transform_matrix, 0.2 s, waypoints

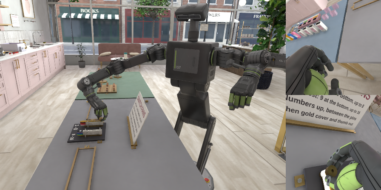R 517 -319 60, 0 -1 -100, -9 100 -1, 16, tips 15 32 123, 24 62 125, 6 63 124, -10 40 63, -21 39 57. L 429 370 266, 1 0 -100, -98 19 -1, 8, tips 17 -30 107, 18 -64 108, 7 -43 74, -10 -40 66, -22 -39 60. Base. Camera 1218 489 561, -77 -56 -32, -59 81 2
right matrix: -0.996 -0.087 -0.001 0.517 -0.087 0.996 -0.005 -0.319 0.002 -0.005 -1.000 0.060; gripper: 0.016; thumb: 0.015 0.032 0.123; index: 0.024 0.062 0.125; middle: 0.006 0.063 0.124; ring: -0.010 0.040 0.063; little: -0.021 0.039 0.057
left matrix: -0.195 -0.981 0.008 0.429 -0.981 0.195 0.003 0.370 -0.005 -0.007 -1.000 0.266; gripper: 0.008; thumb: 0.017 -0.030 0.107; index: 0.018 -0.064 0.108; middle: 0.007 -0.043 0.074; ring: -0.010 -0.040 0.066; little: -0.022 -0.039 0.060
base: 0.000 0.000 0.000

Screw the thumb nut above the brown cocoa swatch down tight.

right matrix: -0.976 0.217 0.004 0.518 0.217 0.976 -0.001 -0.319 -0.004 -0.001 -1.000 0.060; gripper: 0.001; thumb: 0.018 0.056 0.114; index: 0.022 0.050 0.121; middle: 0.006 0.051 0.119; ring: -0.010 0.040 0.061; little: -0.020 0.039 0.056
left matrix: -0.195 -0.981 0.008 0.429 -0.981 0.195 0.004 0.371 -0.005 -0.007 -1.000 0.266; middle: 0.007 -0.044 0.073; little: -0.021 -0.040 0.059
